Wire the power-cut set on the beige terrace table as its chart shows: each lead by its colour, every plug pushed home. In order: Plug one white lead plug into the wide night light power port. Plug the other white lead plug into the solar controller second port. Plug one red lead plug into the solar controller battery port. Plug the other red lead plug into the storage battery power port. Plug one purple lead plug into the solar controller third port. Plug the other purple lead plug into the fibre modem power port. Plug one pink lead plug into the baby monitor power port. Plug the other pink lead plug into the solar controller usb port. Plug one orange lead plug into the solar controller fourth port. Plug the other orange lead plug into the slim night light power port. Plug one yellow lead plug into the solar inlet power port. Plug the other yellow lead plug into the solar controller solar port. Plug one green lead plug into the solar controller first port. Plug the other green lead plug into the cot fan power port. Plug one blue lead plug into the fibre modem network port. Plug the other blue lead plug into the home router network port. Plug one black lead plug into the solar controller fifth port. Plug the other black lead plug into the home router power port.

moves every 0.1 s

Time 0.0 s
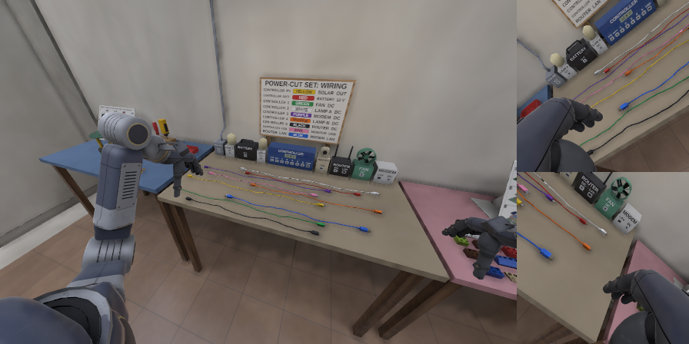C533 R631602314500600500530500596096t515488623i521606624m504606625r487607622l472604602e610609241 L444582361500600500470500405096t515512623i521394624m504394625r487393622l472396602e412597308 E517533

R500500499 L500500499
E490507
E468523
E444541
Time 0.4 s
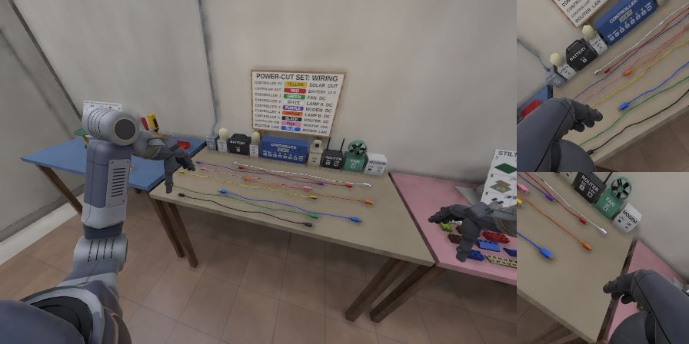C536 R624601323500600500523500597096t515488623i521606624m504606625r487607622l472604602e609608250 L435581357500600500477500403096t515512623i521394624m504394625r487393622l472396602e406596302 E513536

E434549
E446540
hold
hold
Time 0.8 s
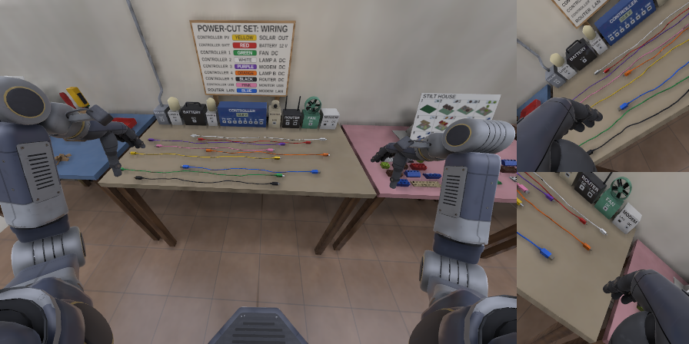C545 R601598350500600500501500600096t515488623i521606624m504606625r487607622l472604602e602605274 L409577342500600500499500400096t515512623i521394624m504394625r487393622l472396602e392593282 E500545

hold
hold
R500499499
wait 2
R500497499 L500497499
